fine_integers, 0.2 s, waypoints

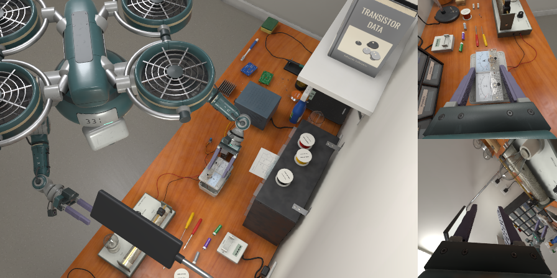R 365 -86 216, 71 71 -1, -56 55 -62, 48. L 233 404 119, 52 -53 -67, -72 -70 0, 57. Camera 863 116 1541, -47 18 -86, 23 97 7
36531,-8582,21582,-10495,11785,883,4781,23253,40443,11861,24128,-10164,10639,5674

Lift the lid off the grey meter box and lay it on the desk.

36502,-8619,21638,-10493,11787,882,4781,20823,38686,11809,24182,-10188,10681,5505
